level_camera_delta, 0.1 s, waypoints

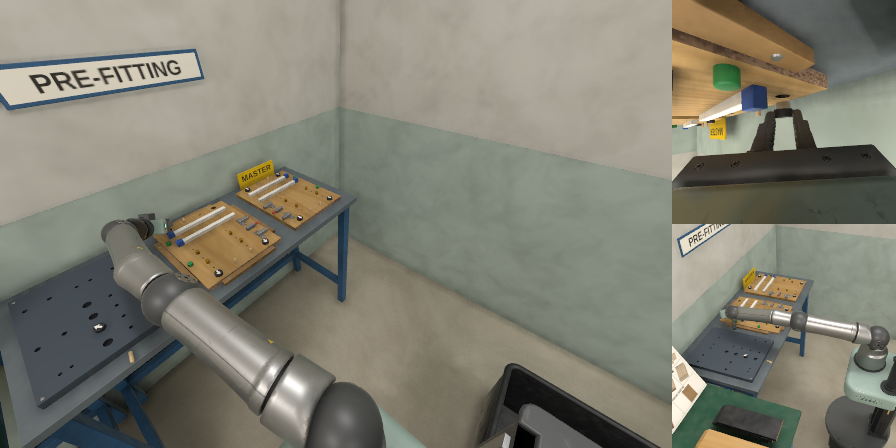R -617 581 708, -11 53 84, -99 0 -13, 22. Base. Camera 609, 0 63 77, 100 0 0

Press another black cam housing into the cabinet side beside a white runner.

R500507499502500499478 B500500500
